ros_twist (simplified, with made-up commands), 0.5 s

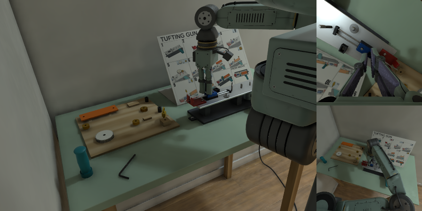R 608 -187 109, 0 0 -100, -40 92 0, 7. Base. Camera 58 382 457, 75 -48 -46, -58 -81 -9

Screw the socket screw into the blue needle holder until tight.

twist: {linear: {x: -0.001, y: -0.012, z: 0.000}, angular: {x: 0.00, y: 0.00, z: -1.80}}
gripper: {position: 0.000}
cmd_vel: {linear: {x: 0.000, y: 0.000}, angular: {z: 0.000}}
